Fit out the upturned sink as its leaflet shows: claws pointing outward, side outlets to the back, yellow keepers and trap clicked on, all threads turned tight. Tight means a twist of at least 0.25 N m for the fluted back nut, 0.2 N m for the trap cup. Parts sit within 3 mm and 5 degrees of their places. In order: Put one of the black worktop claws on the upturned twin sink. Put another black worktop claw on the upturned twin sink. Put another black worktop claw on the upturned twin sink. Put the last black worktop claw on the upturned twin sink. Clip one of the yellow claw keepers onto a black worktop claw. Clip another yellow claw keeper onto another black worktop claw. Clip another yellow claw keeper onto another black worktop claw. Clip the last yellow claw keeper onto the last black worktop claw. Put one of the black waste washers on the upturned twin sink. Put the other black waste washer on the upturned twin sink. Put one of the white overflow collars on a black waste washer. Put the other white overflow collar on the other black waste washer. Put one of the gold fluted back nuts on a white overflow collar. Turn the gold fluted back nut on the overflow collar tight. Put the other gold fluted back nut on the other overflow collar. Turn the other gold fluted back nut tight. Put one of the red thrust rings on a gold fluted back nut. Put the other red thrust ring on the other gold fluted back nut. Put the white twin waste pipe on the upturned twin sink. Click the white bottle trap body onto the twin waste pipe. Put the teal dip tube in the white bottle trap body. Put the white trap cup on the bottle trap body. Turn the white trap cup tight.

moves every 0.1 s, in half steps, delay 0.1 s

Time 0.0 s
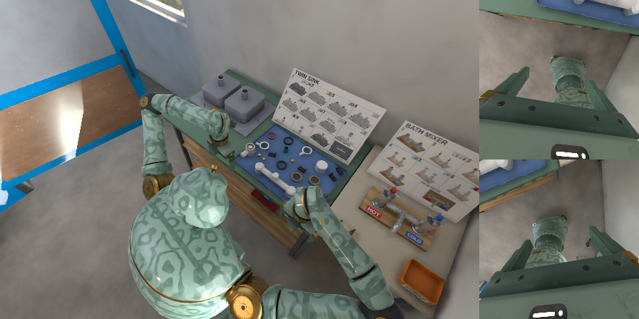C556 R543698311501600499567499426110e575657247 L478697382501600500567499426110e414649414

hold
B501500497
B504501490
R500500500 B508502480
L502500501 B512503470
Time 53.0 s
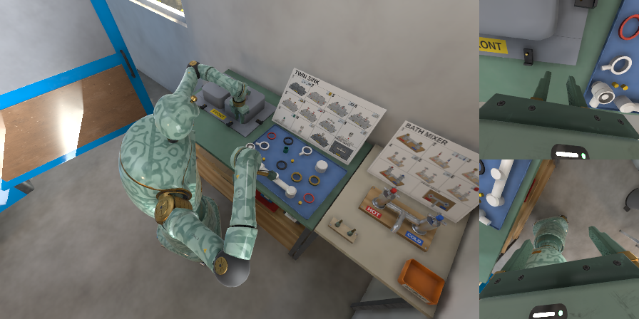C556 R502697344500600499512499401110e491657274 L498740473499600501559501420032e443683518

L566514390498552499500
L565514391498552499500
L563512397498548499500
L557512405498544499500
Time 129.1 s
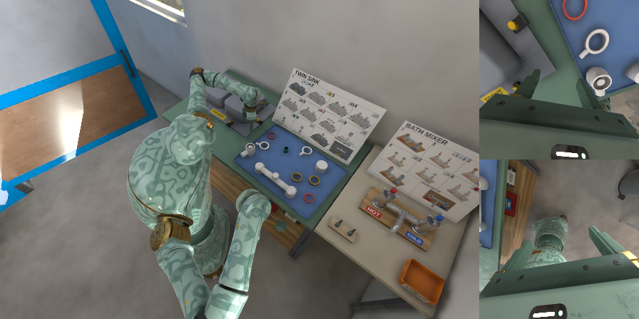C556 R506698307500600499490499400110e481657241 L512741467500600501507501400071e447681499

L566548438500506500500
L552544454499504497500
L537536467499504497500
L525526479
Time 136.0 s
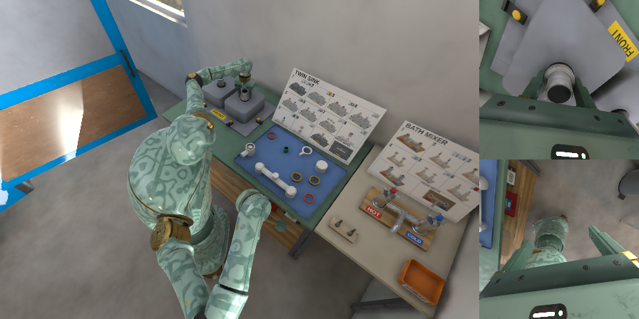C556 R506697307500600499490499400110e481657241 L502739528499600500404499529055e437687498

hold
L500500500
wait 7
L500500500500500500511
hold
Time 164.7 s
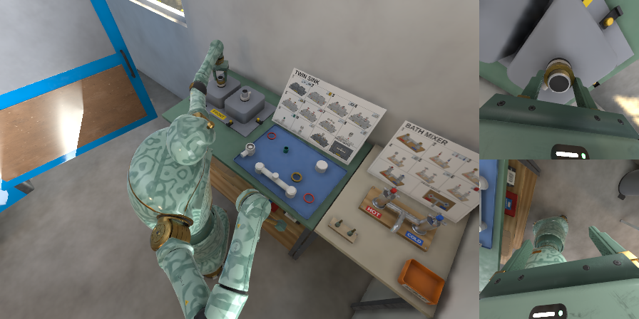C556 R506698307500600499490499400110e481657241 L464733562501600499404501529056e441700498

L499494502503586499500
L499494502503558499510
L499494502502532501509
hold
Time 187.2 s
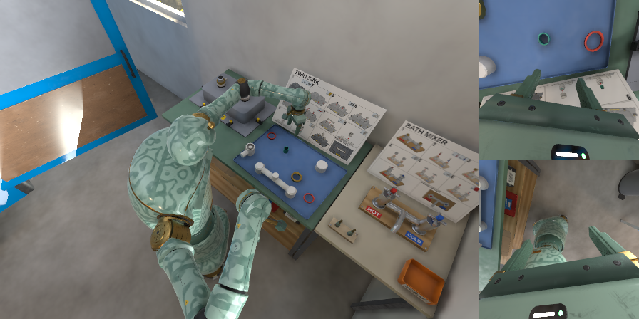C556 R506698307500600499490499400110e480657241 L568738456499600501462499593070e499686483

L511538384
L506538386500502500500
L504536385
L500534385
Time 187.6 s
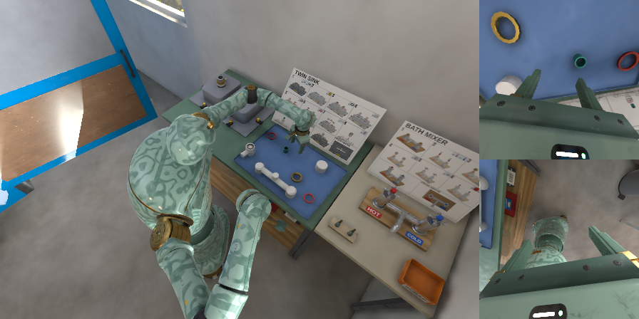C556 R506698307500600499490499400110e480657241 L570748427500600501464499593070e512689470

L496534388498502499500
L493530400e536508446
L492524417
L494518436
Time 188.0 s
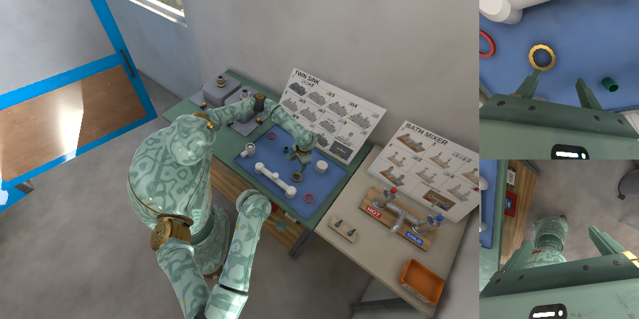C556 R506698307500600499490499400110e480657241 L569755405500600501464499593070e520691458

L496512456
L495506472
hold
hold
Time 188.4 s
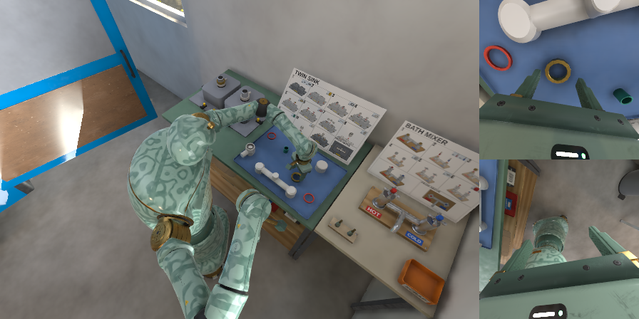C556 R506698307500600499490499400110e480657241 L569756399500600500465500593070e522692453

hold
hold
L500518500
L503534499
L503534499
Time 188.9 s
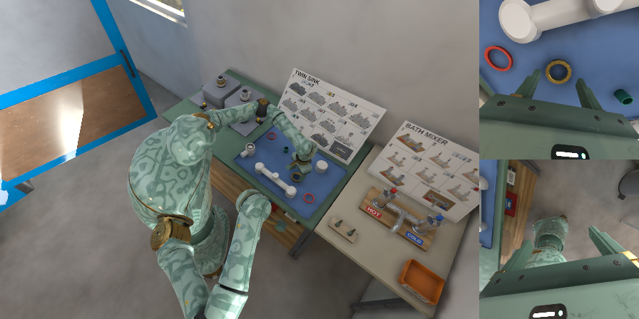C556 R506698307500600499490499400110e480657241 L569759399500600500464500593070e522695453

L500526500
L497516501
L498510499
L500504500
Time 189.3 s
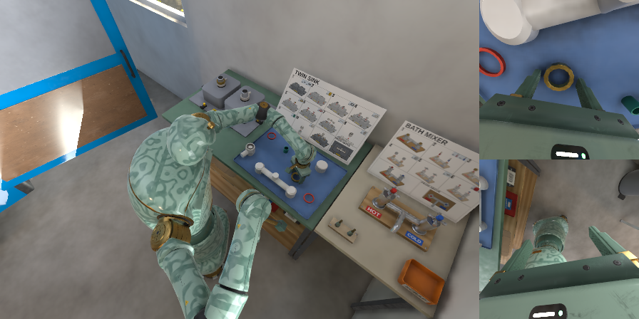C556 R506698307500600499490499400110e480657241 L569764399500600500465500593070e522697453

hold
hold
L498498499500502500478
hold
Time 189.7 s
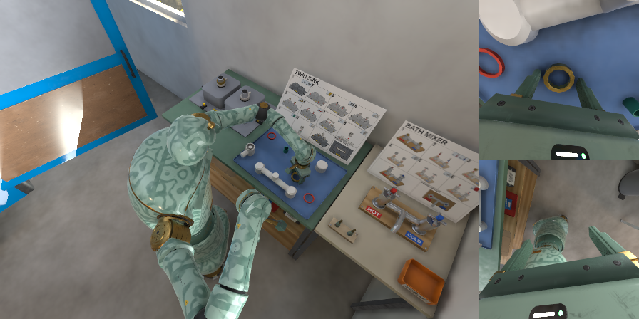C556 R506698307500600499490499400110e480657241 L569765399500600500465500594067e522697452

L500498500500500500500
hold
hold
hold
L486476507500494500500
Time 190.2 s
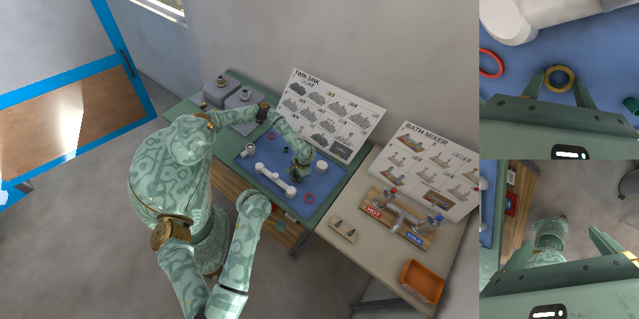C556 R506698307500600499490499400110e480657241 L569765399500600500465500594056e522697452

L470456517500484500500
L440452539500466500500
L414462557500452500500
L402466569499444502500
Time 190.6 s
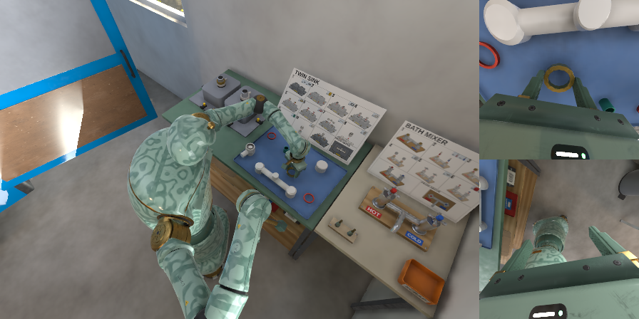C556 R506698307500600499490499400110e480657241 L560757404501600500449500586056e519693460

L402466574501440503500
L405468577501438503500
L410468582501436503500
L417468585500436504500
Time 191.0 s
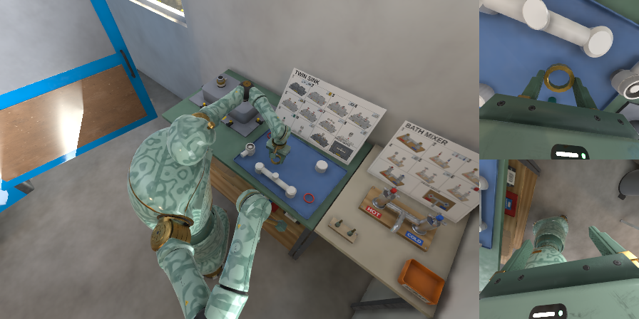C556 R506698307500600499490499400110e480657241 L540750420501600500417501556056e504687479

L420466589500434504500
L426466594501432503500
L432466596502434501500
L439466600501434503500
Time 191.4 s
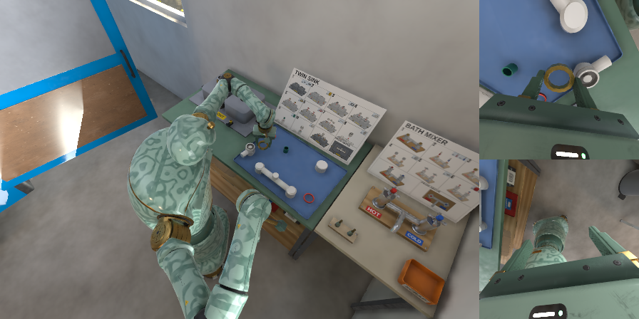C556 R506698307500600499490499400110e480657241 L523742442501600500400501504056e474686496

L447466601499434502500
L456466605502434501500
L461466610502432501500e403524504
L469466611501434503500e421522499
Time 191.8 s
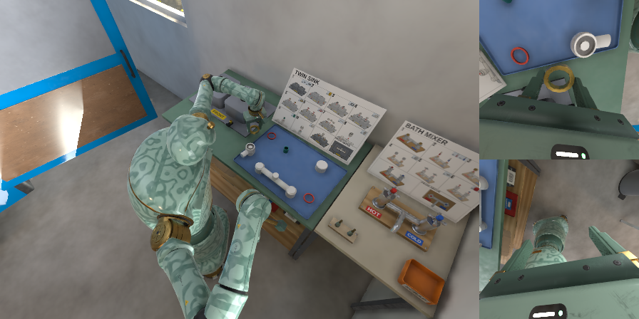C556 R506698307500600499490499400110e480657241 L514736462501600500407500463056e455690499

L473466615501434503500e434514494
L481466617502434501500e454502494
L487466619502434501500e469498497
L496468619502436501500
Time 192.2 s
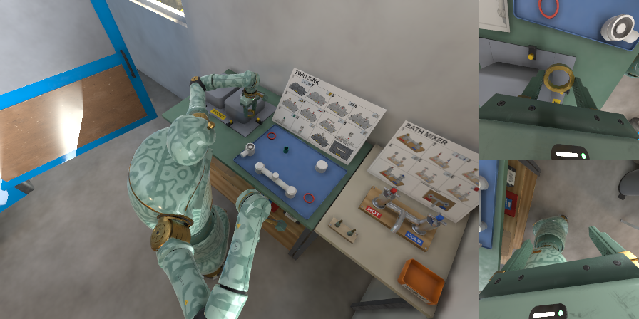C556 R506698307500600499490499400110e480657241 L509729486500600499436500423056e441693498

L499468621502438501500
L505470614502442501500
L509472605503446499500e527492504
L509476590503456499500
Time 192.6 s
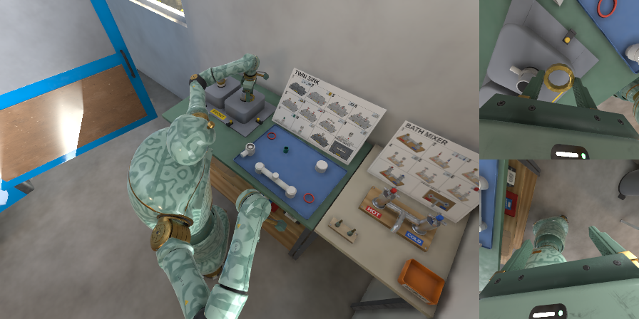C556 R506698307500600499490499400110e480657241 L509722511500600499475499403056e441690498

L509480572502464501500
L507486552502474501500
L505490533503484499500
L501494516
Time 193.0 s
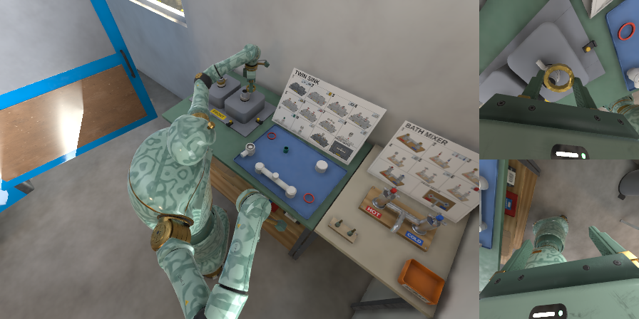C556 R506698307500600499490499400110e480657241 L511719525500600500500500400056e449688499

hold
L500498500
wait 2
R498494499 L500500500
R498488499e500494500 Le500492500
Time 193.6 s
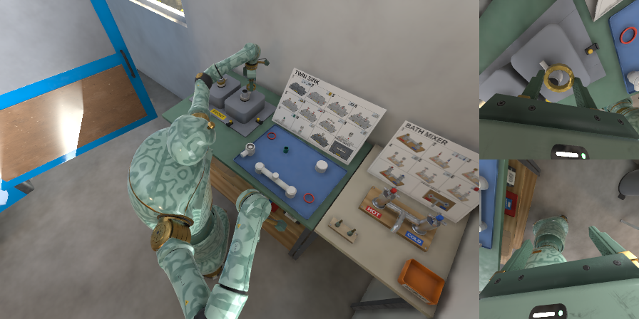C556 R506698307500600499490499400110e480657241 L512719526500600500500500400056e449688499

R497480501e499486502 Le496484500
R496474500e497478503 Le493478501
R496468498e492472503 Le491474500
R500464500e492468503 Le491472500
